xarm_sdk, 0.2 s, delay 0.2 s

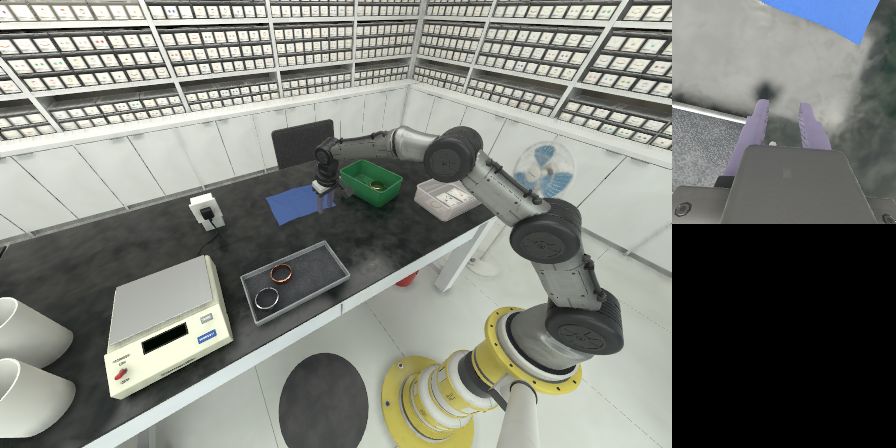R 604 191 918, 26 -5 -96, 19 -98 10, 30. Camera 71 458 1410, 62 -36 -69, -51 -86 0
arm.set_servo_cartesian([603.9, 190.5, 917.5, 174.1, -14.2, 12.2])
arm.set_gripper_position(317)

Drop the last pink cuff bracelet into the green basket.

arm.set_servo_cartesian([555.7, 280.2, 915.6, 177.0, -7.5, 11.0])
